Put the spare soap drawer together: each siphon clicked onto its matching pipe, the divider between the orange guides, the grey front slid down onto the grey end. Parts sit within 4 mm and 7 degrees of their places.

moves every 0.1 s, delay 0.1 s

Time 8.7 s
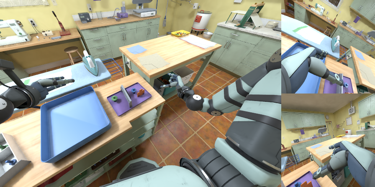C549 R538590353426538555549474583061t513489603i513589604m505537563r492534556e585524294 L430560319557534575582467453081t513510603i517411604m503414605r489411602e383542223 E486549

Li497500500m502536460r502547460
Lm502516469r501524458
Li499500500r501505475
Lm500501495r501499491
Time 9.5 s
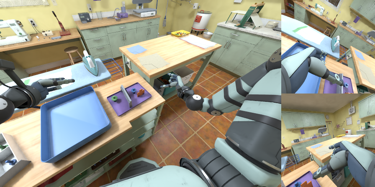C549 R538590353426539555549474583061t513489603i513589604m505537563r492534556e583523294 L430561320557534575582468453061t513511603i513411604m505463563r491466556e383541223 E486549

R477510513494494492500t500511500i500490500 L507527518498508509500t500489500i500510500
R473512515493493491500t500511500i500490500 L509531521498510511500t500490500i500510500
R471513516493493489500t500511500i500489500 L511535522499511512500t500489500i500511500
R469514517493493488500t500511500i500489500 L512537523499511513500t500489500i500511500
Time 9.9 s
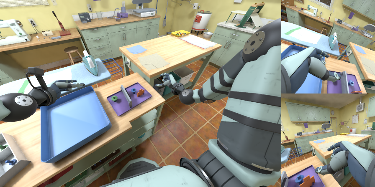C549 R528595359427551545538476589041t513503604i513576605m505537563r492534556e562516295 L433572327560544567579477444041t513498604i513424605m505463563r492466556e383543230 E486549

R469514518492493489500t500502500i500498500 L512537523499511513500t500498500i500502500
R468515519491492489500t500509499i500491499m500500499r500500499 L513537524499511513500t500491499i500509499m500500499r500500499
R469514518492492488500t500499500i500499500r500501500 L513537525498511513500t500501500i500501500r500501500
R469514518492493488500t500502500i500495500r500501500 L514537525498512514500t500498500i500505500r500501500
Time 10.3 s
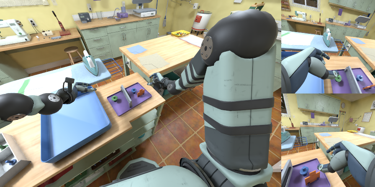C549 R515602366433568530524482595028t513511604i513567605m505537563r492534555e541516294 L439589337561556556572490431028t513489604i513433605m505463563r492466555e385545242 E486549

R469514518492493488500i500500501r500500501 L514536524499512513500i500500501r500500501
R469516517492492489500t501515498i501486498m500500499r500500499e485516511 L513537523499511513500t501485498i501514498m500500499r500499499
R472518516493493490500t500501500i500499500m500500501r500499500e491518514 L513537522498511513500t500499500i500501500m500500501r500499500
R480521512495495493500t500502500i500498500m500500501 L512535518499509510500t500499500i499500500m500500501
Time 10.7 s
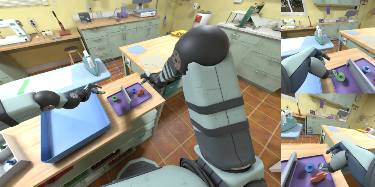C549 R501609374443581514510490599021t513515604i513561605m505537562r492534556e530522296 L444606348557570544560501420021t513485604i513439605m505463562r492466556e390548256 E486549

R487525506498497496500t499496501i499506501 L511534512500505505500i499494501
R493525501 L507529506e505519516
R496520499 L505522502e503518512
R498513499 L504514500
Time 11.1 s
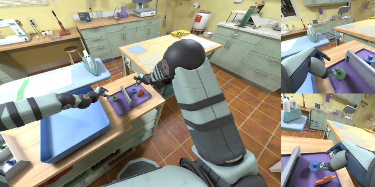C549 R495620377449586507504494600020t513516605i513562605m505536563r492533556e527529301 L447621353554575538552505415021t513484604i513438605m505463563r492466555e394554266 E486549

L502506499
R501501499 L501502499
hold
hold
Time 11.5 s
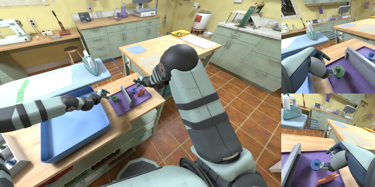C549 R494623377449586507504494600021t512516605i513563605m505536563r492533556e526532303 L448625354554575538553505415021t513484604i513437605m505463563r492466555e394557267 E486549

hold
hold
hold
R502499498 L502498499
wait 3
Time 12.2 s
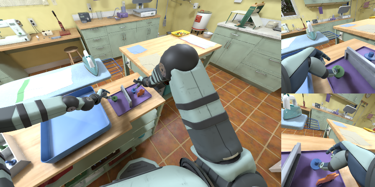C549 R494623377449586507504494600021t512516605i513563605m505536563r492533556e526532303 L449625354554575538553505415021t513484604i513437605m505463563r492466555e395557268 E486549

R498507498 L504505498
R495515496e500510507 L508511498500499501500
R494517496500501500500e504511510 L509514500
R495515498 L508512502
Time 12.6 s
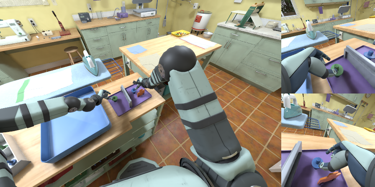C549 R493627376449586507504494600021t512516605i513563605m505536563r492533556e526533304 L450627353553575538553506415021t513484604i513437605m505463563r492466555e396558269 E486549

R496513500 L507511502
R496511499 L505509502
R497506499 L503505501
hold
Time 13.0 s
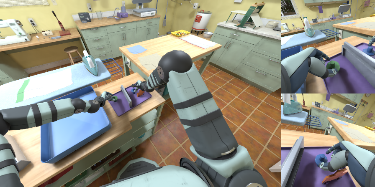C549 R491632376449586508505494600021t512516605i513563605m505536563r492533556e526537306 L452632354553576538553506416021t513484604i513437605m505463563r492466555e398561272 E486549

R501499499
hold
Rt504508500i504496500
Rt504514500i504493501
Ri505493501
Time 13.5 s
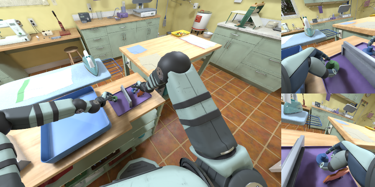C549 R491633376449586508505494600019t513517605i514562606m505536563r492533556e526538307 L453633355553576539553506416021t513484604i513437605m505463563r492466555e398561273 E486549

Ri503493501
Ri501492499
Rt501502500i500490499
Rt502503500i499489498
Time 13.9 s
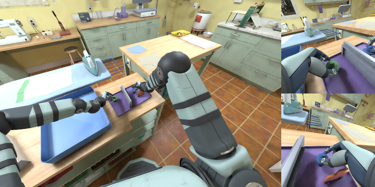C549 R491633376449586508505494600004t516528605i519554607m505536563r492533556e526538307 L453633355553576539553506416021t513484604i513437605m505463563r492466555e398561273 E486549

Rt502506498i499489497
Rt502509497i499488496
Rt501513495
Rt501516495i499490497
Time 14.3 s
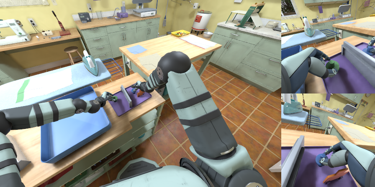C549 R491633376449586508505494600005t517526606i518550606m505536563r492533556e526538307 L453633355553576539553506416021t513484604i513437605m505463563r492466555e398561273 E486549

Rt500519493
hold
Lt504494501i504504500
Lt504486500i505507501
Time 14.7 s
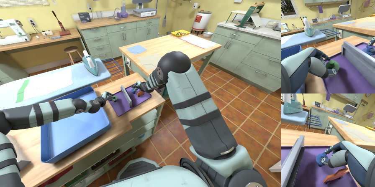C549 R491633376449586508505494600002t515530604i519552607m505536563r492533556e526538307 L453633355553576539553506416021t513484604i513437605m505463563r492466555e398561273 E486549

Lt503487500
Li502507501
Li501508499
Li500510498
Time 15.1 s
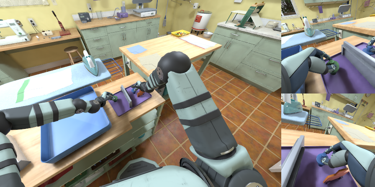C549 R491633376449586508505494600001t514531604i519553608m505536563r492533556e526538307 L453633355553576539553506416006t517472605i517444606m505463563r492466555e398561273 E486549

Lt501497500i500511498
Lt501495499
Lt501491498
Lt500487497
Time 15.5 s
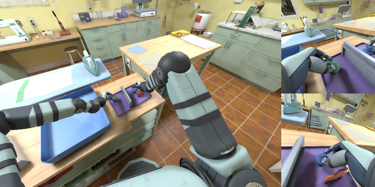C549 R491633376449586508505494600001t514531604i519553608m505536563r492533556e526538307 L453633355553575539553506416004t517473606i519449607m505463563r492466555e398561273 E486549

Lt500484495
Lt500483494
hold
R501498499 L500498499
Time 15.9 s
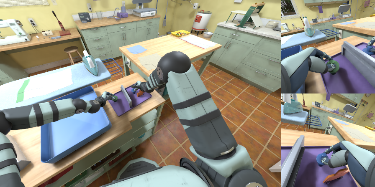C549 R491633376449586508505494600001t514531604i519553608m505536563r492533556e526538307 L453633355553576539553506416002t516469605i519447608m505463563r492466555e398561273 E486549

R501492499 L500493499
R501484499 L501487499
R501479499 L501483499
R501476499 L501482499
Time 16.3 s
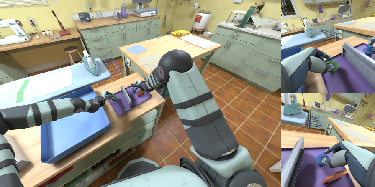C549 R491630376449586508505494600001t514531604i519553608m505536563r492533556e526536305 L453630355553576538553506416000t514468604i519446608m505463563r492466555e398560272 E486549

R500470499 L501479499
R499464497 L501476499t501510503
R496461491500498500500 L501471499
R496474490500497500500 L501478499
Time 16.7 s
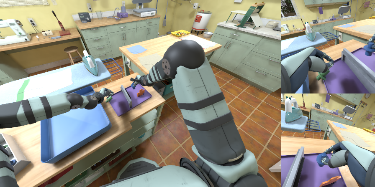C549 R490618376449586508505494600001t514531604i519553608m505536563r492533556e528528300 L453622355553576539553506416000t516461602i519453606m505463563r492466555e398555270 E486549

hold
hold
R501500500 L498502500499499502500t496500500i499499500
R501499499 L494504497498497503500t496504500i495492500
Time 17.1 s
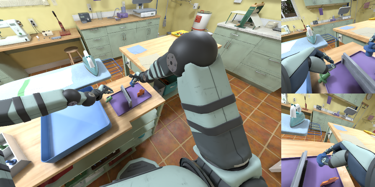C549 R489612374449586507503494600001t514531604i519553608m505536563r492533556e528524297 L453616355553576539553506416000t517469604i518457605m505463563r492466555e398551269 E486549

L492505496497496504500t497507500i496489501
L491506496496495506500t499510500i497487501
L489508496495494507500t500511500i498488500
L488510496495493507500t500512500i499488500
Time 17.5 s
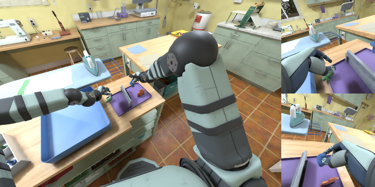C549 R489611373449586507503494600001t514531604i519553608m505536563r492533556e528523296 L449619354546580538557505418008t513475604i514446606m505463563r492466555e400550270 E486549

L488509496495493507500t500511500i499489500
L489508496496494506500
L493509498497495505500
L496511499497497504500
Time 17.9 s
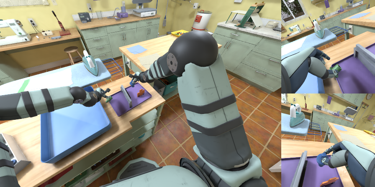C549 R489612373449586507503494600001t514531604i519553608m505536563r492533556e528523296 L443623352535587536564506424027t513488605i513433606m505463563r492466555e403548273 E486549

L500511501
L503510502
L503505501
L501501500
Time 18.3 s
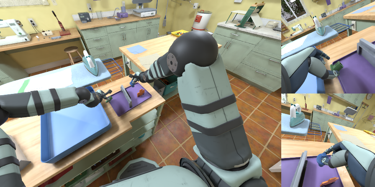C549 R489611373449586507503494600001t514531604i519553608m505536563r492533556e528523296 L442628353531589534566506425029t513489604i513432606m505463563r492466555e406550276 E486549

hold
hold
hold
L503506502500499501500
L504512503499499502500
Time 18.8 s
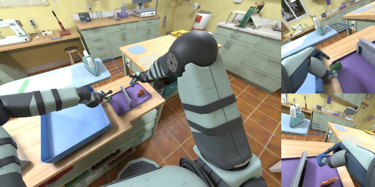C549 R489611373449586507503494600001t514531604i519553608m505536563r492533556e528523296 L442629353531589534566506425029t513490604i513432606m505463563r492466555e406550276 E486549

L505513503499500502500
L504511504
L504510503
L503508502
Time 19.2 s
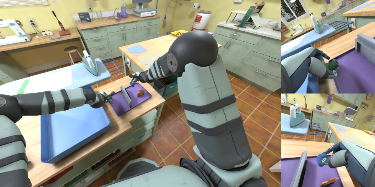C549 R489612373449586507503494600001t514531604i519553608m505536563r492533556e528523296 L444635355528590533567507426029t513490604i513432606m505463563r492466555e409553280 E486549

L503504500
hold
hold
L500499499
hold
